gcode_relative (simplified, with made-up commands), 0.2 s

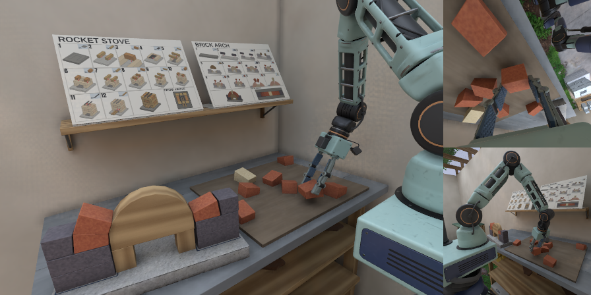R 398 -132 859, 18 41 -89, -92 38 -1, 55. Base. Camera -68 524 1222, 81 -51 -27, -54 -84 -5

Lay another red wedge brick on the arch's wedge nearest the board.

G91 G1 X-0.3 Y22.5 Z32.2 A-0.7 B0.3 C0.4 S46.2
